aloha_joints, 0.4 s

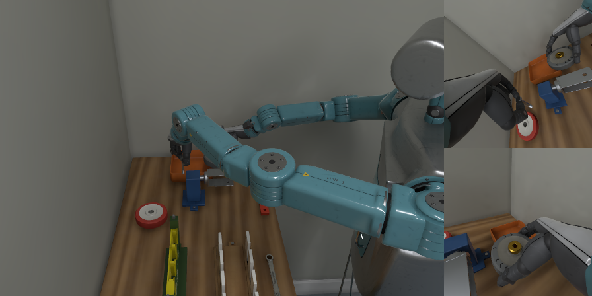R joints 52 48 -55 97 32 -53 93, 612 -239 977, 31 50 -81, 85 -52 1, 95, tips 14 -10 123, 21 100 125, 4 99 125. L joints 94 -4 -80 34 85 -57 -7, 657 -34 1076, 0 0 -100, -73 69 0, 2, tips 18 -34 106, 18 -58 107, 7 -45 63. Torso joints 357. Base. Camera 246 848 1745, 26 -80 -54, -95 -31 0
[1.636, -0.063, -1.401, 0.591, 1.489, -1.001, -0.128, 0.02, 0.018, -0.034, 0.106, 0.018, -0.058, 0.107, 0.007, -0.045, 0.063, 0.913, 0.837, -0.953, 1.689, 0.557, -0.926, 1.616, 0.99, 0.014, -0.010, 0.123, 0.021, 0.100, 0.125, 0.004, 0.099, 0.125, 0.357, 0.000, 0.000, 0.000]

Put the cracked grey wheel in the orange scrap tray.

[1.637, -0.060, -1.402, 0.599, 1.488, -1.002, -0.124, 0.00, 0.019, -0.038, 0.104, 0.019, -0.052, 0.105, 0.007, -0.045, 0.063, 1.063, 0.631, -0.983, 1.232, 0.646, -0.801, 1.425, 0.83, 0.016, 0.016, 0.127, 0.021, 0.081, 0.127, 0.004, 0.090, 0.125, 0.357, 0.000, 0.000, 0.000]
